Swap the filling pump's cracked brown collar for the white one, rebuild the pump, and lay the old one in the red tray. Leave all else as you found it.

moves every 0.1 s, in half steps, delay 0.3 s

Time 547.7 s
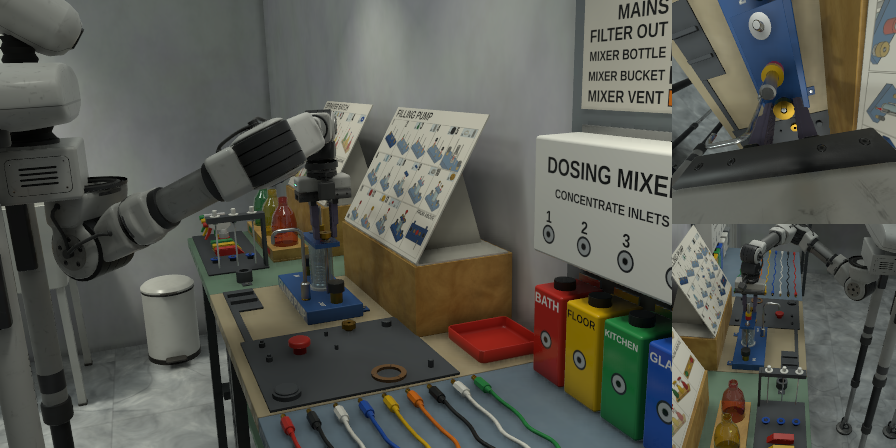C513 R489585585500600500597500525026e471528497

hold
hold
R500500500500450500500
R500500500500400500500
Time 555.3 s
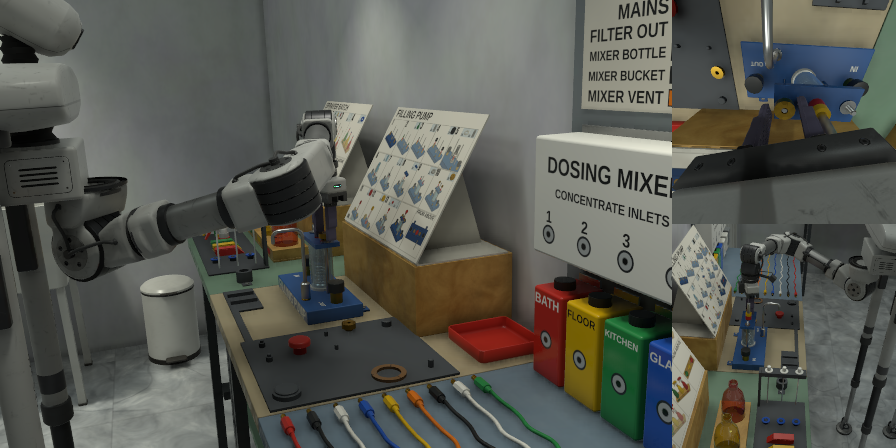C513 R489585585500600500436500577037e477543497

R500502500500380500500e497492499
R500500500500382500500
R500500500500382500500e499500498
R500500500500382500500e497492499
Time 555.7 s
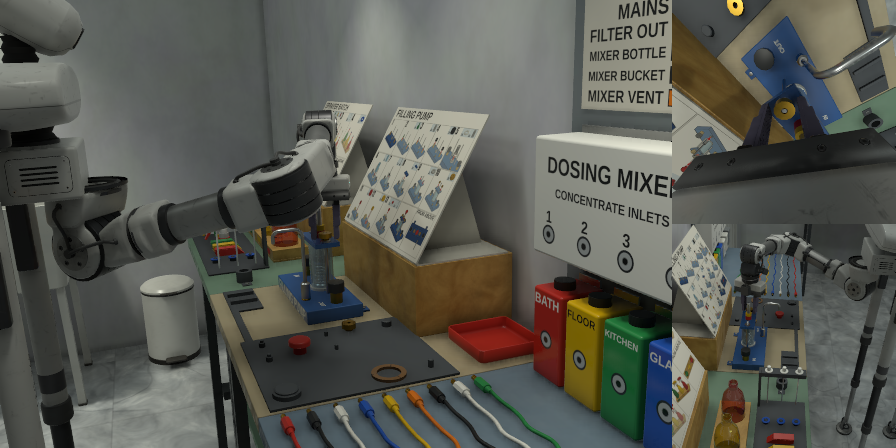C513 R489585585500600500400500499037e477543498

R500498500500382500500
R500500500500382500500e500498500
R500502500500382500500
R498500501500382500500e500500500
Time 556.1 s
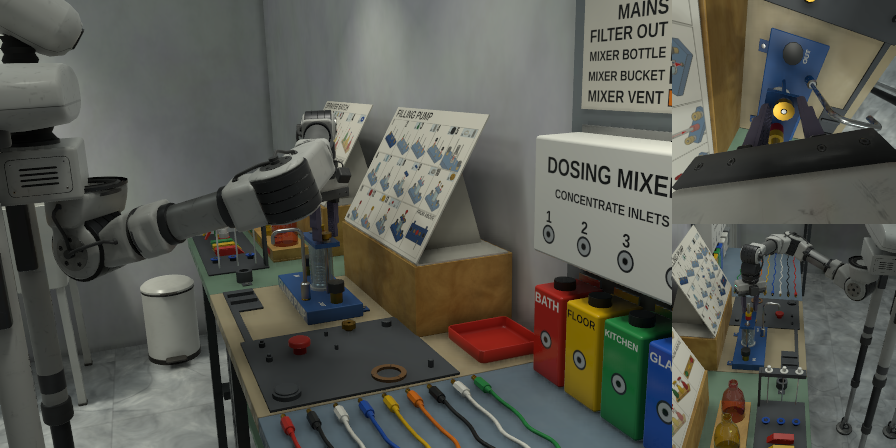C513 R489585585500600500438500422037e477542497

R500500500500382500500e496488501
R502500499500382500500
R500498500500382500500
R500500500498382501500
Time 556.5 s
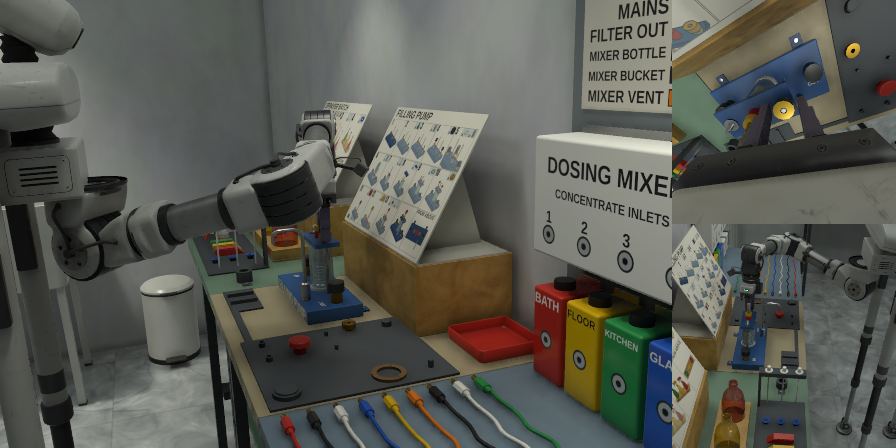C513 R489586585500600500521500402037e477543497

R500500500498390501463
R500500500500432500500
R500500500500486500500
R500500500500548500500
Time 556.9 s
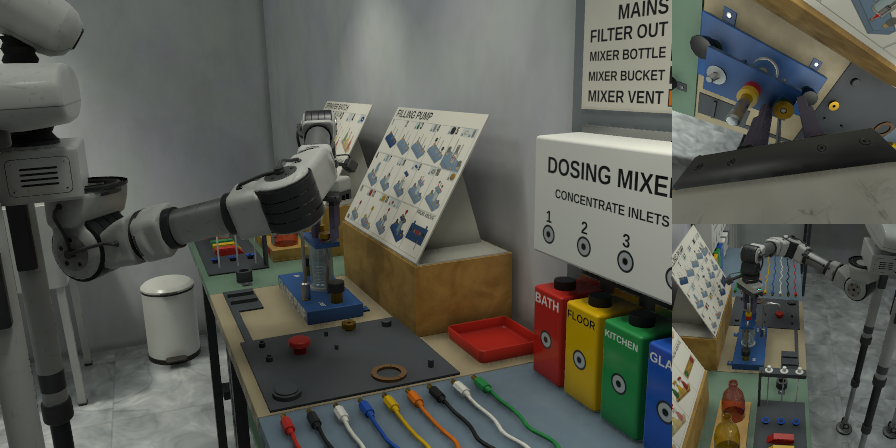C513 R489585585500600500589500454037e478546498

R500500500500594500500
R500500500500614500500
R500500500500618500500
R500502500500618500500
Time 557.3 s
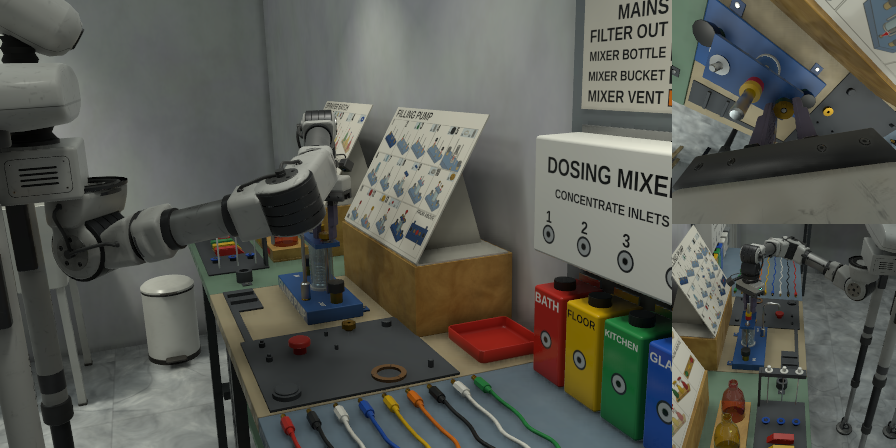C513 R489585585500600500586500449025e478547498

R500502500500618500500
R502502499500618500500
R502502499500618500500
R502502499500620500500
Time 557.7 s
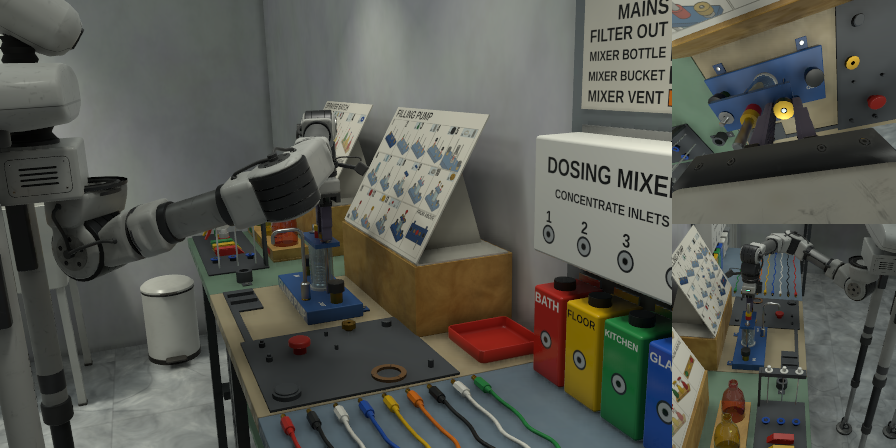C513 R489585585500600500515500401025e476541497

R499502498500620500500e494484500
R499502498500618500500e497494499
R499502498500616500500e500500500
R499502498500618500500e500500500
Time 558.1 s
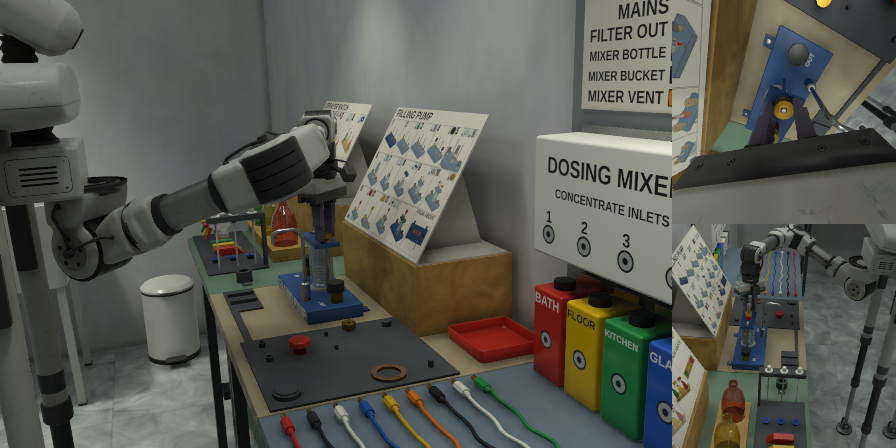C513 R489585585500600500433500426025e474534497

R499502498500618500500e498496501
R499502498500618500500e502504499
R499502498500618500500
R499502498500618500500e502504499
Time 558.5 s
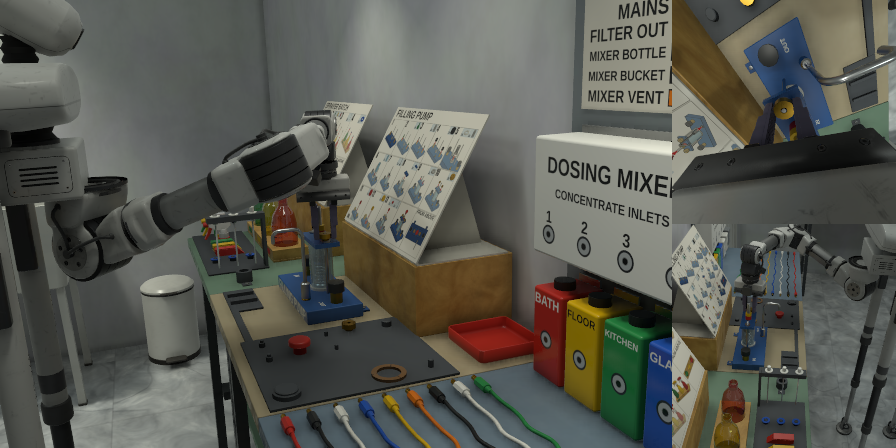C513 R489585585500600500400500505025e473534497

R499502498500618500500
R499502498500618500500e502506499
R499502498500618500500e502506499
R499502498500618500500e500502500
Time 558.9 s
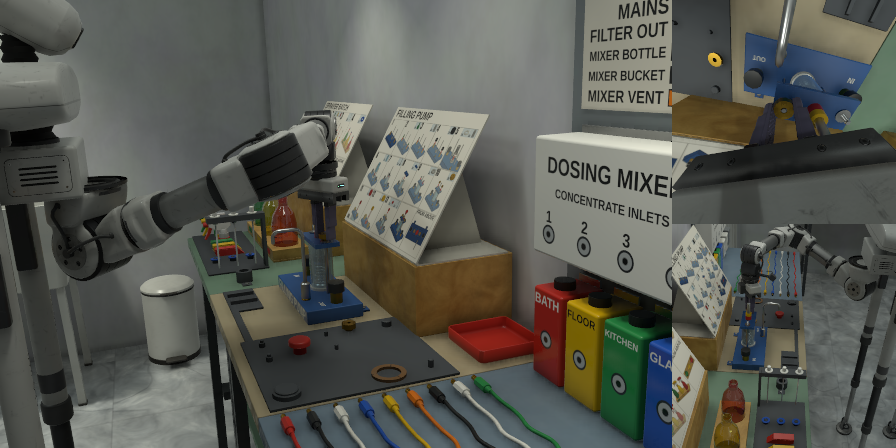C513 R489585585500600500440500580025e473533497

R499502498500618500500e500502500
R499502498500618500500e502506499
R499502498500618500500e502506499
R500502500500618500500
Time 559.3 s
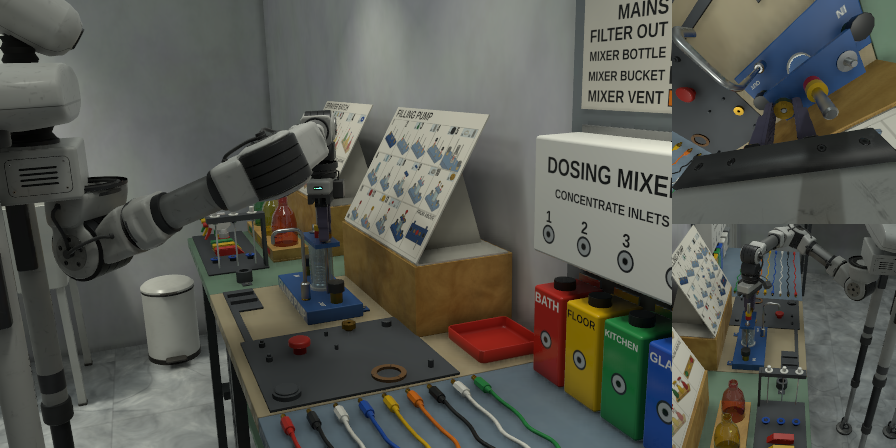C513 R489585585500600500524500597025e473533497

R500502500500610500511e491478499
R500502500500570500500
hold
hold
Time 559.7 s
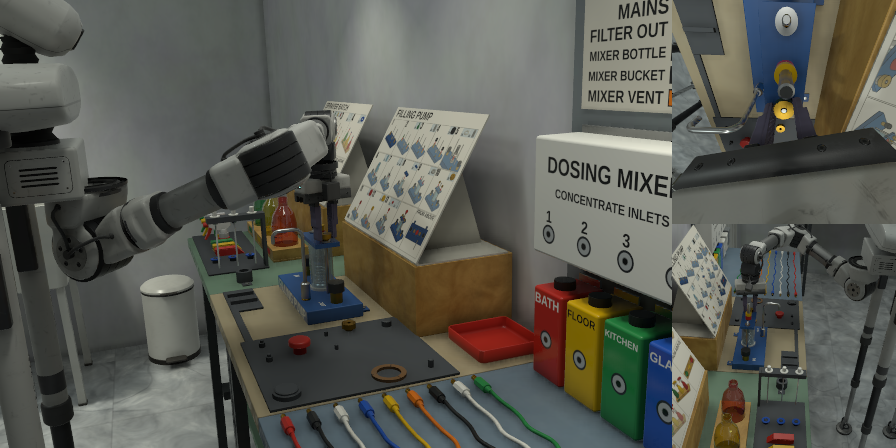C513 R489586585500600500590500544025e473532497

hold
hold
R500500500500456500500
R500500500500414500500
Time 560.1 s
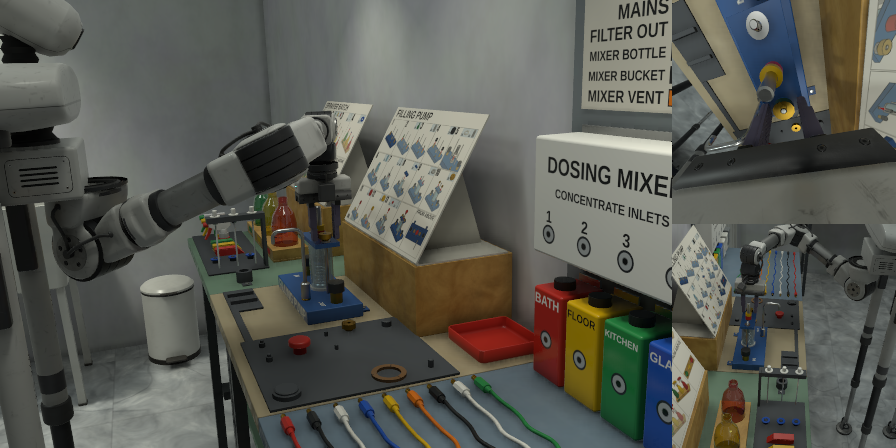C513 R489586585500600500597500525036e472530497

R500500500500396500500
R500498500500394500500
R500500500500396500500
R500500500500396500500
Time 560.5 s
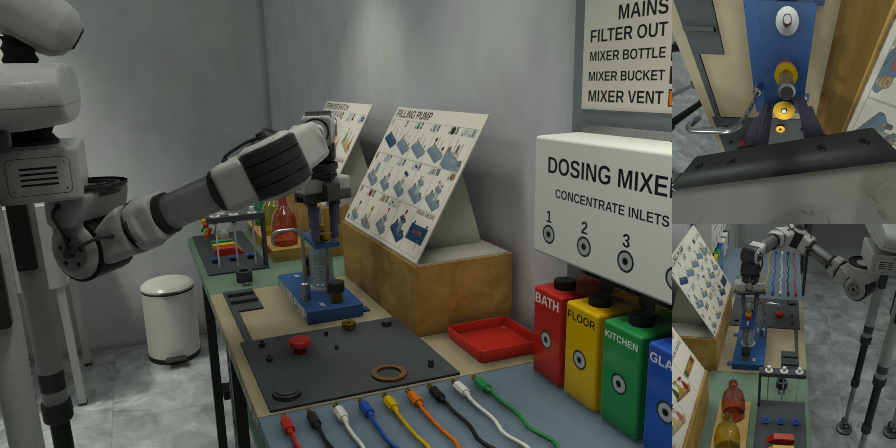C513 R489586585500600500579500561036e473533497

R500500500500396500500
R500500500500402500464
R500500500500440500500
hold
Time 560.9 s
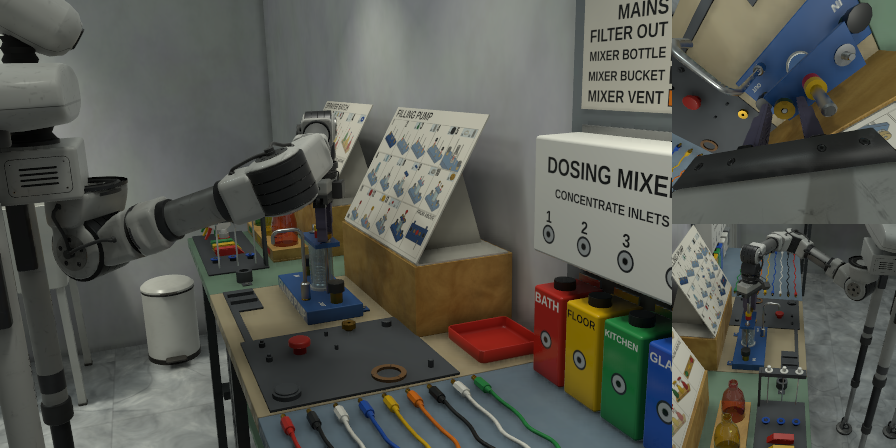C513 R489586585500600500512500599036e476539497

hold
R500500500500502500500
hold
hold
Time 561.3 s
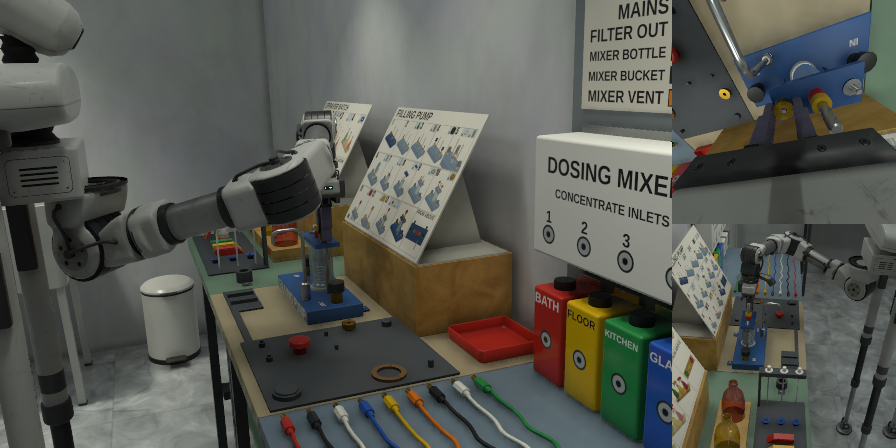C513 R489586585500600500476500597025e477542497

hold
hold
R500500500500544500500e499498496
R500500500500586500500
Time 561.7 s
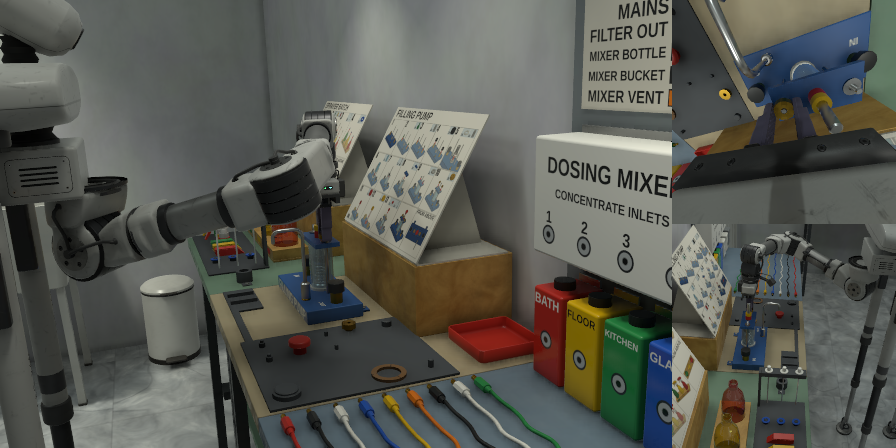C513 R489586585500600500477500597025e477542497

R500500500500602500500
R499500498500604500500
R499500498500604500500
R499500498500604500500e490472501
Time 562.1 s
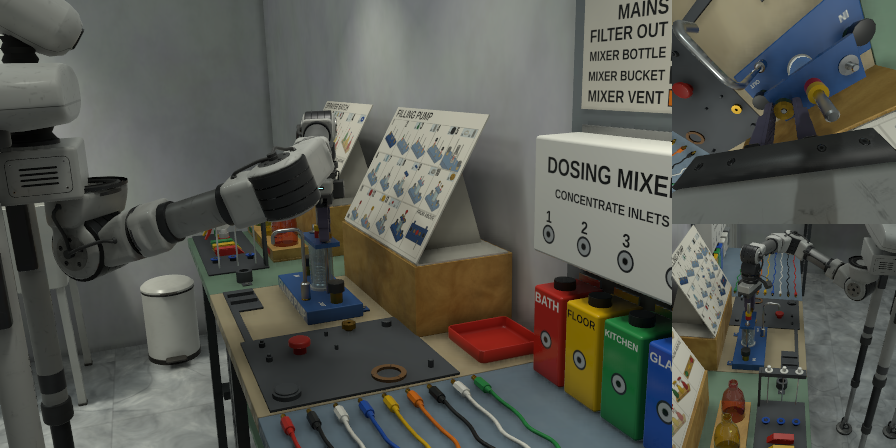C513 R489586585500600500518500598025e476541497

R500500500500604500500
R499500498500596500500
R499500498500560500500
R499500498500522500500
